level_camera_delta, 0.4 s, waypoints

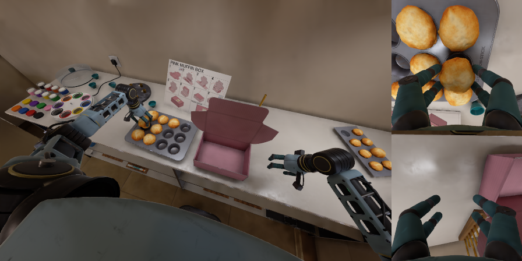R 368 567 203, -8 96 28, -94 -17 30, 58, tips 18 -37 131, 19 37 131, -19 37 131, -19 -37 131. L -311 608 494, 2 100 5, -93 0 37, 52, tips 18 34 131, 19 -35 131, -19 -35 131, -19 34 131. Base. Head 18 55. Camera 693, 0 82 57, 100 0 0

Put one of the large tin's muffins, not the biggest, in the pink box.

R500500500500500500501t500500500i500500500m500500500r500500500 L542433479508500494497t500499500i500502500m500502500r500498500 B500500500
